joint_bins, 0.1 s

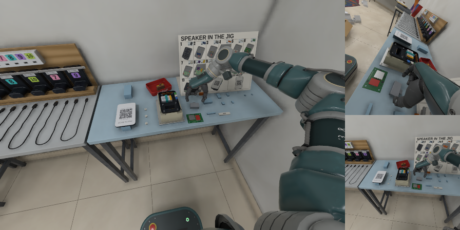R joints 94 52 -103 74 132 -69 -63, 572 -212 55, -13 3 -99, 21 98 1, 41, tips 15 8 125, 15 85 126, 6 43 74, -10 40 66, -22 39 59. Torso joints 581. Base. Camera 129 -18 498, 63 -11 -77, -18 -98 0

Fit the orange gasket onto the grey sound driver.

123 122 129 115 136 118 125 108 128 128 128 128 128 128 128 128 128 128 128 128 128 128 128 128 128 128 128
